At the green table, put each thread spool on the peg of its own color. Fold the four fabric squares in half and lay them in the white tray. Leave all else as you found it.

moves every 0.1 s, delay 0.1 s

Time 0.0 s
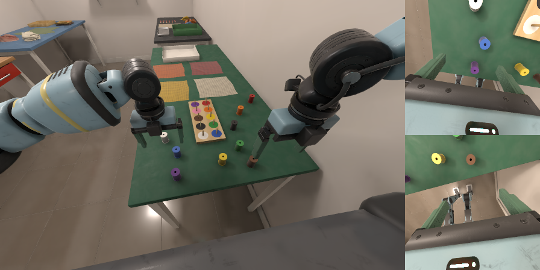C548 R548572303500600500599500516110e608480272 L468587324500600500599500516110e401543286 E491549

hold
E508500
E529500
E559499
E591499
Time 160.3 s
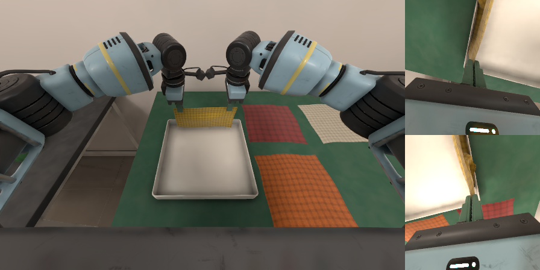C551 R527588358500599510500490599002e586540303 L478588357500599511500511401002e417539304 E500552

R500509488506500500500 L500509489506500500500
R500509489506500500500 L500509489506500500500
R500508490506500500500 L500508489506500500500
R500508489506500500500 L500508489506500500500
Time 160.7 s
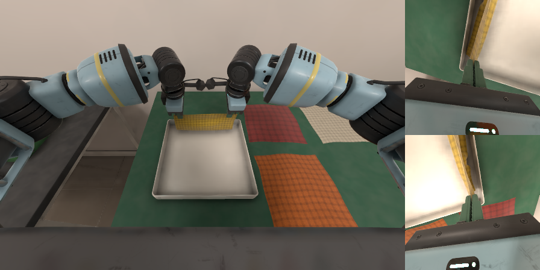C551 R527592353500598520500480598002e592542301 L478592353500598520500520402002e411541302 E500552

R500509489506500500500 L500508489506500500500
R500510489506500500500 L500509490506500500500
R501509489505500500500 L500509490505500500500
R500509490505500500500 L500509490505500500500
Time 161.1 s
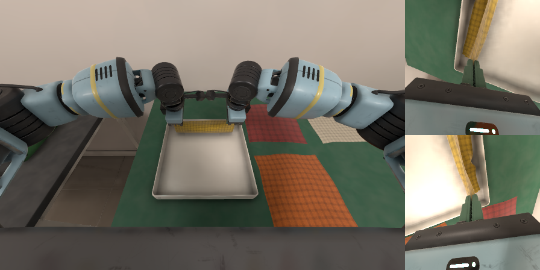C551 R527596348500596529500471596002e596545299 L478596348500596530500530404002e407543301 E500552

R500510490506500500500 L500509490506500500500
R500510490506500500500 L500510490506500500500
R500510490505500500500 L500510490505500500500
R500511490505500500500 L500510491505500500500
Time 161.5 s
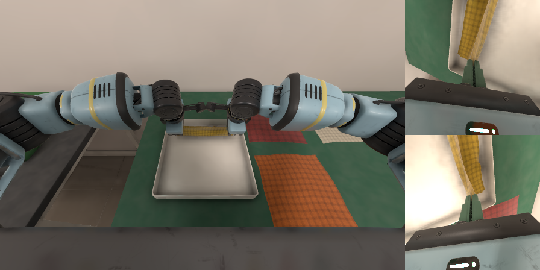C551 R527601343500592538500462592002e599547297 L479600343500592539500539408002e404546299 E500552

R500510490506500500500 L500510491505500500500
R500510490506500500500 L500510490506500500500
R500510490505500500500e503504498 L500509490506500500500
R500510490505500500500 L500509490505500500500
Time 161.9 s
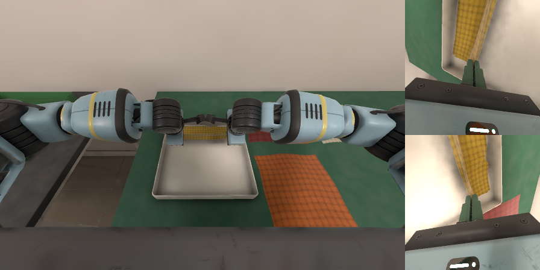C551 R527605339500589546500454589002e601551296 L478605339500589546500546411002e403549298 E500552

R500509491506500500500 L500509490505500500500e499504499
R500510490505500500500 L500510491505500500500
R500508492505500500500 L500508492505500500500
R500507493504500500500 L500507493504500500500
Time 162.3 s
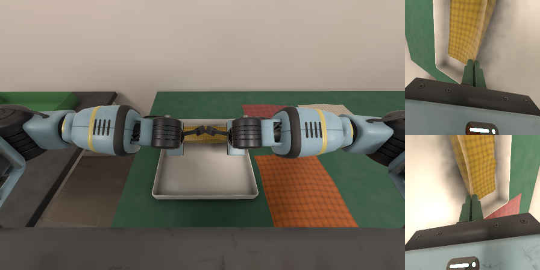C551 R527609334500585553500447585002e602553295 L479609334500585553500553415002e402552297 E500552

R500505495503500500500 L500505495503500500500
R500504497 L500504496502500501500
R500502498501500500500
R500501499
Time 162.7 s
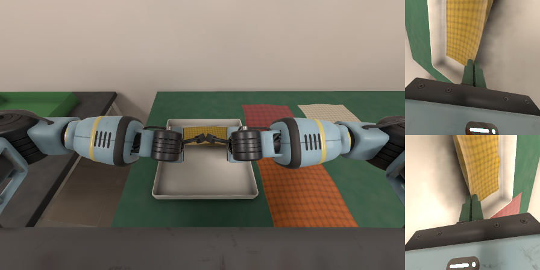C551 R527612332500582557500443582002e602556294 L478611332500582557500557418002e402554297 E500552

hold
hold
R500500500500500500514 L500500500500500500514
hold
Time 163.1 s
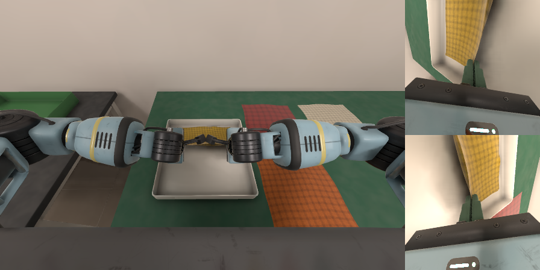C551 R527612332500582557500443582004e603556294 L478611332500582557500557418002e402554297 E500552

hold
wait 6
R500499498 L500499498
R500497495500500500503 L500497495500500500503
R500495492 L500495493
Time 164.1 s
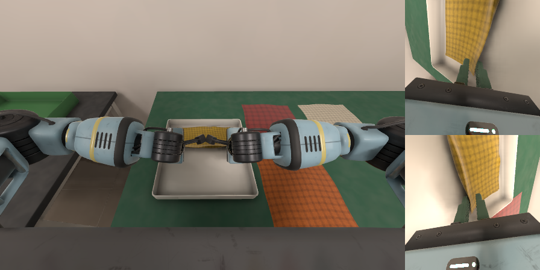C551 R527612331500582557500443582016e603556294 L478611331500582557500557418016e402554297 E500552

R501494491 L500494491500500500504
R501493490 L500493490
R500492490500500500504 L500492490500500500503
R499490492 L500490492
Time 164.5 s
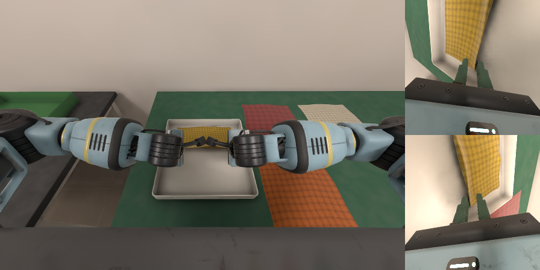C551 R527609327500582558500442582019e603555294 L478609327500582557500557418020e402553297 E500552

R499487494500500500507 L500487493500500500507
R500483495 L500483495
R500480497499500499505e500486502 L499480498499500500505e499486502
R499481503496500499500e500485503 L499481504497500500500
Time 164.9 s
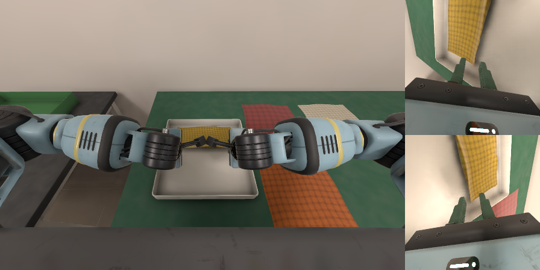C551 R527604324500582558500442582030e604553294 L478604324500582557500557418030e401551297 E500552

R499484510493500500503e499486502 L499484510494500500503
R499490518490500500500 L499491517489500500500
R498494524487500500503 L498495524486500500503
R497496527485500500500 L497497528485500500500
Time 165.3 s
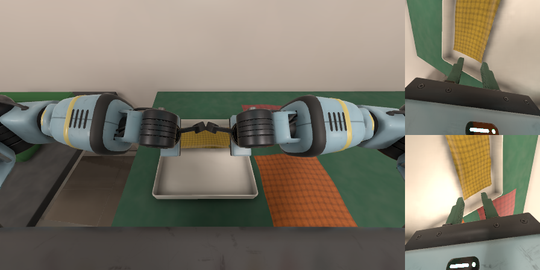C551 R527597329500587549500451587038e603547296 L478596329500587549500549413038e401545298 E500552

R498495529485500500503 L497497528485500499503
R498495528485500500500 L498496527485500499500
R498496527486500500503 L498496526486500500503
R498497524487500500500 L497497524487500501500
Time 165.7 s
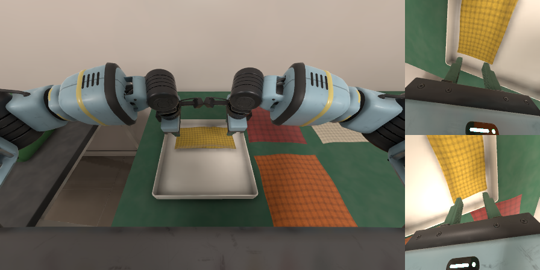C551 R525595341500596527500473596044e597545299 L477595341500596527500527404044e404543299 E500552

R499496521489500500500 L497497521489500500500
R499496518491500500500 L498497518491500500500
R498497515492500500503 L499498515492500500503
R499498513494500500500 L499498512493500500500
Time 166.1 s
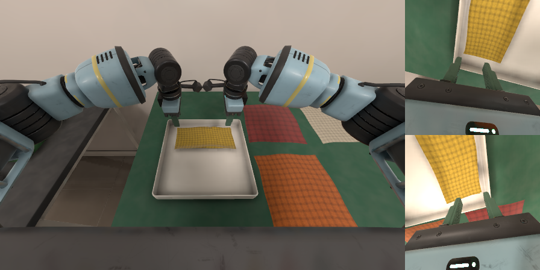C551 R525593350500600509500491600047e588543302 L476593350500600510500510400047e411543302 E500552

R500498511496500500500 L499499510495500500500
R500499507497500500500 L499499508497500500500
R499499504498500500500 L500499504498500500500
L500499502499500500500
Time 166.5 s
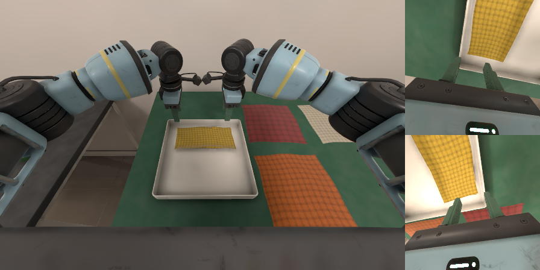C551 R524593355500600502500498600050e582543304 L476593355500600502500502400050e417542304 E500552

R500500501 L500500501
hold
hold
hold
B500499500
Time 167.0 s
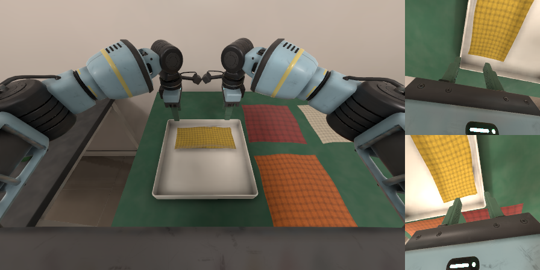C551 R524592356500600501500499600050e581543304 L475592356500600500500500400050e418542304 E500552

R500500500499500500500 B500497500
B500495500
B501492500
B501490500
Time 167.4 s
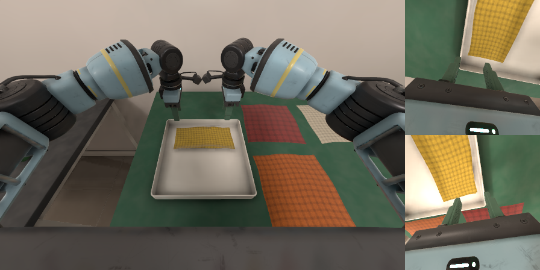C551 R524592356500600500500500600050e580543304 L475592356500600500500500400050e417542304 E500552

B501488500
B501486500
B501484500
B501482500
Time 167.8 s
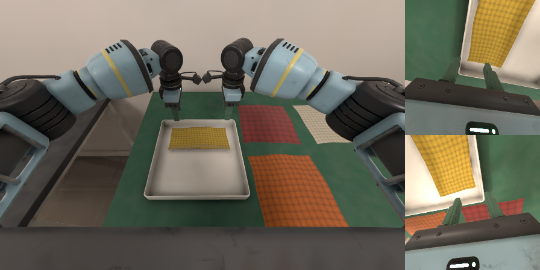C551 R524592356500600500500500600050e581543304 L475592356500600500500500400050e418542304 E500552

B501480500
B501478500
B501476500
B501474500
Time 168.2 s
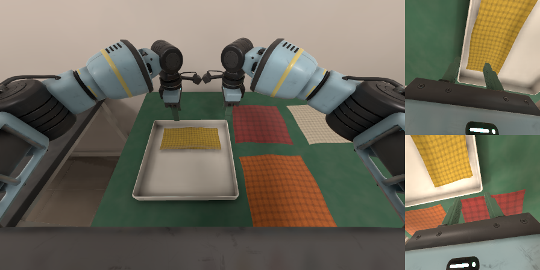C551 R524592356500600500500500600050e581543304 L475592356500600500500500400050e418542304 E500552

B502473500
B502472501
B502470501
B502469500
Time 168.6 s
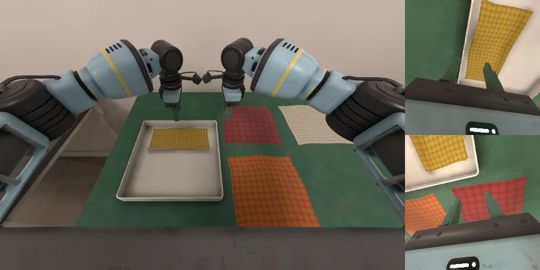C551 R524592356500600500500500600050e579543304 L475592356500600500500500400050e416542304 E500552

B502467500
B501466500
B502465500
B502464500
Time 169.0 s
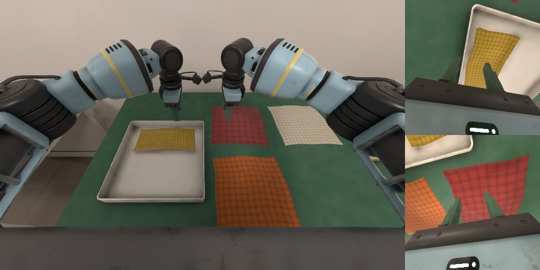C551 R524592356500600500500500600050e579543304 L475592356500600500500500400050e416542304 E500552

B502463500
B502462500
B502462500
B502462500
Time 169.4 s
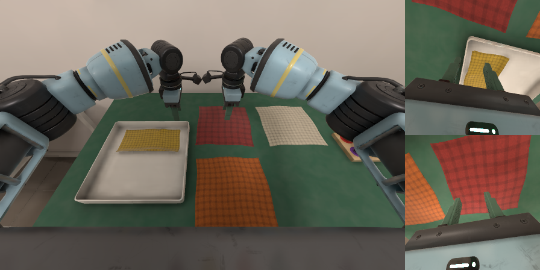C551 R524592356500600500500500600050e578543304 L475592356500600500500500400050e416542304 E500552

B502461500
B503460501
B503460501
B502461500
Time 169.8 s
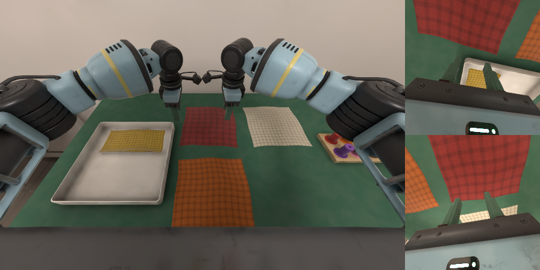C551 R524592356500600500500500600050e578543304 L475592356500600500500500400050e416542304 E500552

B502461500
B502461500
B502461500
B502461500
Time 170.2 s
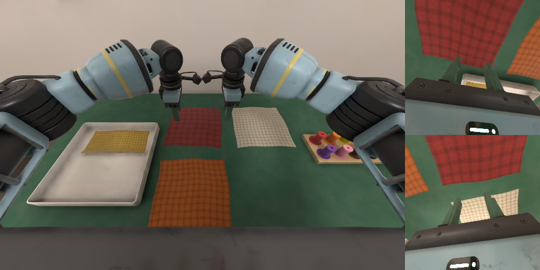C551 R524592356500600500500500600050e579543304 L475592356500600500500500400050e416542304 E500552

B502462500
B502463500
B502464500
B502465500
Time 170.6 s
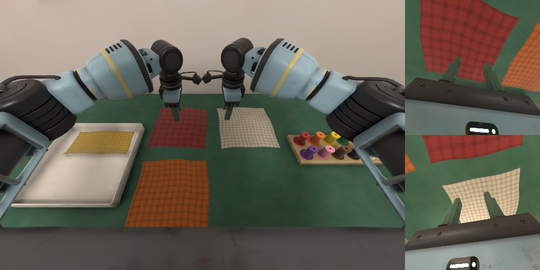C551 R524592356500600500500500600050e579543304 L475592356500600500500500400050e416542304 E500552

B502466500
B502467501
B502468501
B502469500
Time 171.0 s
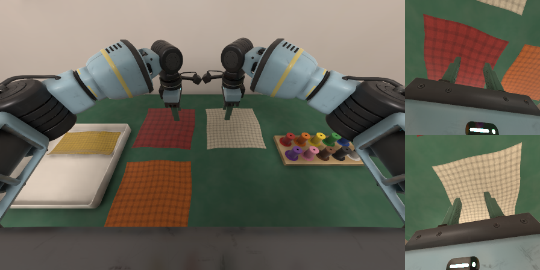C551 R524592356500600500500500600050e579543304 L475592356500600500500500400050e416542304 E500552

B502471500
B502473500
B501475500
B501477500
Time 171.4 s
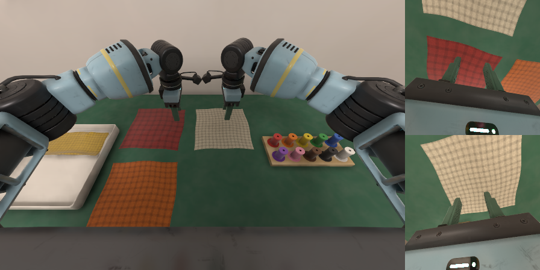C551 R524592356500600500500500600050e579543304 L475592356500600500500500400050e416542304 E500552

B501478500
B501480500
B501482500
B501484500
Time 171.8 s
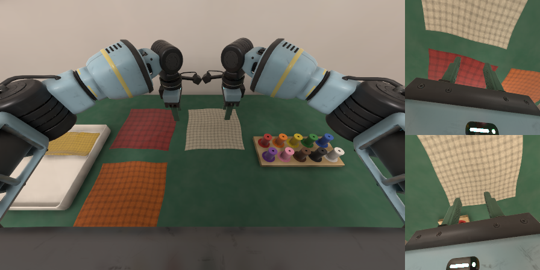C551 R524593356500600500500500600050e579543304 L475592356500600500500500400050e417542304 E500552

B501486500
B501488500
B501490500
B501492500
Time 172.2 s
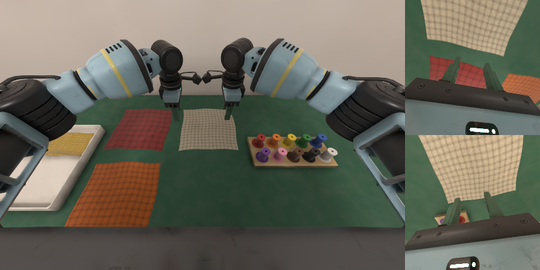C551 R524592356500600500500500600050e580543304 L475592356500600500500500400050e418542304 E500552

B500494500
hold
hold
hold
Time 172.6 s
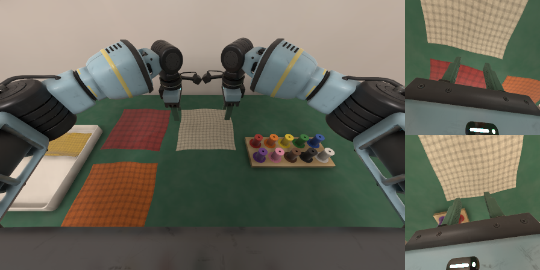C551 R524593356500600500500500600050e580543304 L475592356500600500500500400050e417542304 E500552

hold
hold
hold
R501503501 L501503501
